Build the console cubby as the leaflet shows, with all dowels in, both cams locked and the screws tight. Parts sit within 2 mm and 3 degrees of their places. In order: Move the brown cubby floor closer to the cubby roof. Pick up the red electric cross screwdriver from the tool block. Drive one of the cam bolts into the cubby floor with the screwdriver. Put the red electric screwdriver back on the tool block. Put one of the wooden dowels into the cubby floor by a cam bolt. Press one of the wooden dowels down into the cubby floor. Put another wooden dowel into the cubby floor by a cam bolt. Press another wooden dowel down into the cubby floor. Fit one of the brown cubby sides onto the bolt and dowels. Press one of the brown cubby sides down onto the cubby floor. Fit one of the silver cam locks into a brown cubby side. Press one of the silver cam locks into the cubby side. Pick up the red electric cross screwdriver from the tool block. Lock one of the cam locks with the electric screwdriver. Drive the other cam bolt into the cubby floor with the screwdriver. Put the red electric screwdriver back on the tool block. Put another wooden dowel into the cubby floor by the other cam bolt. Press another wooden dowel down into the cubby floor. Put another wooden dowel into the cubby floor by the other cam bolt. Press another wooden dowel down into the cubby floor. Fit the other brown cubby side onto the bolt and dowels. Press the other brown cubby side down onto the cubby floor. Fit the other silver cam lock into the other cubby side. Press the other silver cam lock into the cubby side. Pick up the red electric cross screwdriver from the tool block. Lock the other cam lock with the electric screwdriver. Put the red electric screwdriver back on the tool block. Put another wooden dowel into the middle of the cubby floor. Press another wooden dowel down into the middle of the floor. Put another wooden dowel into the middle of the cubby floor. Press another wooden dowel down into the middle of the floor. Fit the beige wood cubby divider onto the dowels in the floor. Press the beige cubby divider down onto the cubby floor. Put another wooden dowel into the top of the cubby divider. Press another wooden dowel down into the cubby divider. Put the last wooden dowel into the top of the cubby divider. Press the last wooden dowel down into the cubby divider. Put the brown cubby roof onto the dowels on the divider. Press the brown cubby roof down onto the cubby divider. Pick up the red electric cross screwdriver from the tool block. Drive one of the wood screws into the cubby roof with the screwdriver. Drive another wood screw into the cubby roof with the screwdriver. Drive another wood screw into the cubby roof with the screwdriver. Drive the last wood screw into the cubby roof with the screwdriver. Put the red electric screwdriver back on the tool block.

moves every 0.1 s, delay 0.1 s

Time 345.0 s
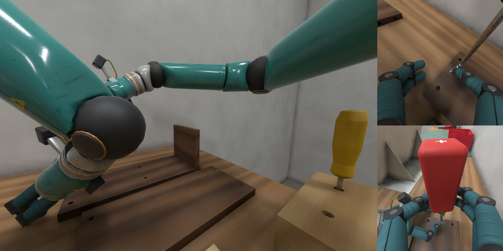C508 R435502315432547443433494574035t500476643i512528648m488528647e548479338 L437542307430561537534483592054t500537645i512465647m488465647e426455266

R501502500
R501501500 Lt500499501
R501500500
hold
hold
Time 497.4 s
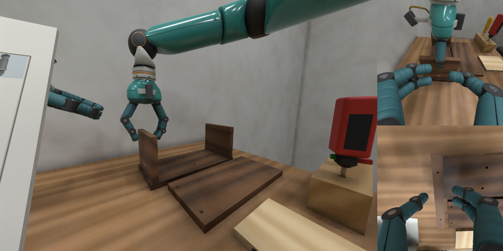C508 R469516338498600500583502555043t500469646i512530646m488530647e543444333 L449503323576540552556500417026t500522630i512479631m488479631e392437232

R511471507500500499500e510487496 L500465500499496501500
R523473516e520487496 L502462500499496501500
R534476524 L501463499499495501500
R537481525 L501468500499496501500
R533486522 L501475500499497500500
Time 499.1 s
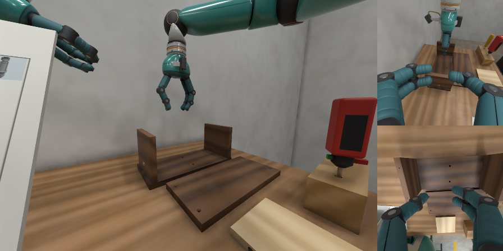C508 R490497352499600500583501555043t500469646i512530646m488530647e562439329 L449477323569543559565499424026t500522630i512479631m488479631e400417222

B455475500
B449472501
B446470501
B445470500
B447471500
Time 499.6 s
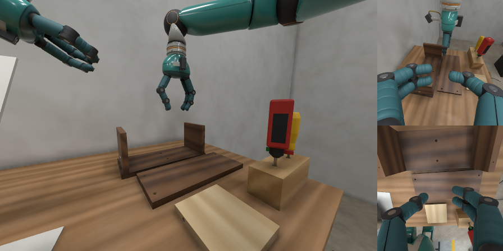C508 R490497352499600500583501555043t500469646i512530646m488530647e561439330 L449477323568544559566500425026t500522630i512479631m488479631e399417222

B451473501
B457476501
B465481500
B474486500
B485492500
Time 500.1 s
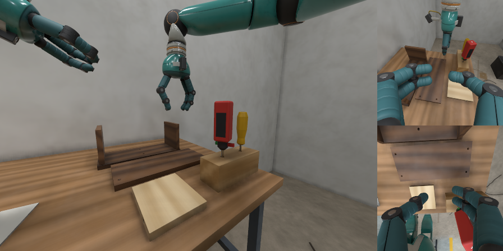C508 R490497352498600500583502555043t500469646i512530646m488530647e561439330 L449476323568544559566500425026t500522630i512479631m488479631e399417222

hold
hold
B500500500
Lt500504504i500496504m500496504
Lt500517513i500482514m500482514
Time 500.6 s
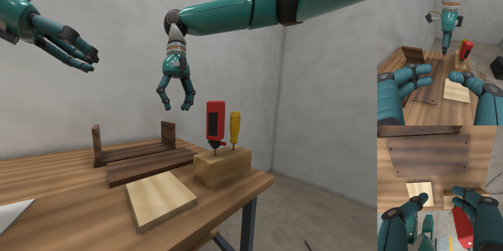C508 R490497352499600500583501555043t500469646i512530646m488530647e562439330 L449477323568544559566499425026t500522630i512479631m488479631e400417222

Lt500534517i500463517m500462517
Lt500543511i500459511m500459511
Li500467502m500467502
Lt500519498i500482498m500482498
hold
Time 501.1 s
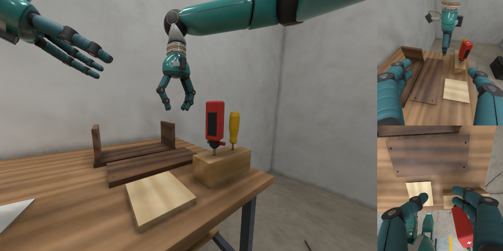C508 R490497352499600500583501555043t500469646i512530646m488530647e561439330 L449477323568544559566500425116t500567648i512434649m488434648e399417222

hold
L507500499500499500500t500499499i500501499m500502499
L518500497500498500500t500489500i500510500m500511500
L533501495499496501500t500489500i500511500m500512500
L546503493498494501500t500490500i500511500m500512500
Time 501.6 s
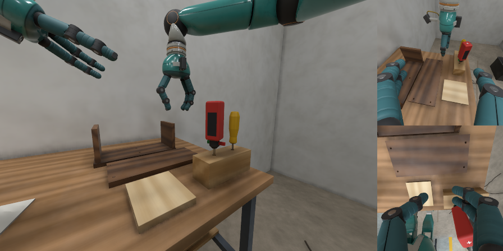C508 R490497352499600500583501555043t500469646i512530646m488530647e561439330 L453477322567544560567500426122t500570646i512431647m488431647e400417222

L556506492498493501500t500493499i500510499m500511499
L560510491498492502500t500494500i500511500m500511500
L559515492498492502500t500495500i500511500m500511500e490541534
L555519494499492501500t500494500i500505500m500506500e499545543
L552526498500492501500t500492500i500504500m500505500e513543549
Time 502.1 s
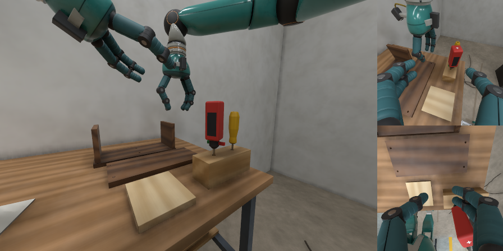C508 R490497352499600500583501555043t500469646i512530646m488530647e561439330 L483481318557548566576499435091t500557646i512449647m488450647e398425231

L548534501500492501500t500492500i500504500e523542550
L535541504499493500500t500501500m500504500e525542543
L521543507499493500500t500501500i500502500m500501500e519539531
L512531510t500497499e514528520
L508518510t500497500i500502500m500501500e512516512
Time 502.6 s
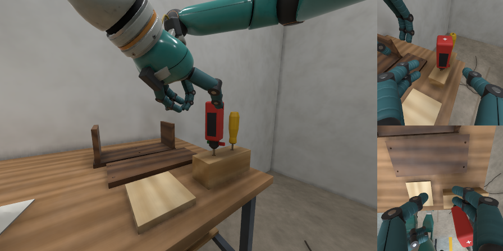C508 R490497352498600500583501555043t500469646i512530646m488530647e561439330 L504501319547550573585499447080t500552646i512454647m488455646e409448254

L504508507t500497500i500501500m500499500
L502500503t500498500i500502500m500501500
Li500499500m500499500
Li500499500
L500500500i500499500
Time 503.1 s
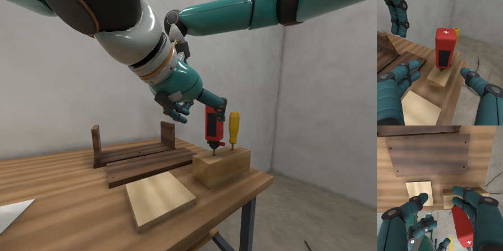C508 R490497352498600500583501555043t500469646i512530646m488530647e561439330 L507505322546550573585499447075t500547646i512455647m488455647e412452258

L503503503
L507508507500501500500
L511512511500502500500
L514514514500502499500
L513514515
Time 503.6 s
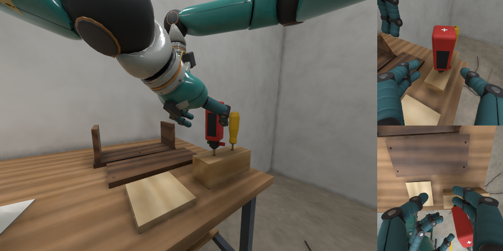C508 R490497352499600500583501555043t500469646i512530646m488530647e561439330 L510509326547550573584499446075t500547646i512455647m488455647e414455260

L511512514500501500500
L510510514
L509510514
L508509512e512505506
L507507510
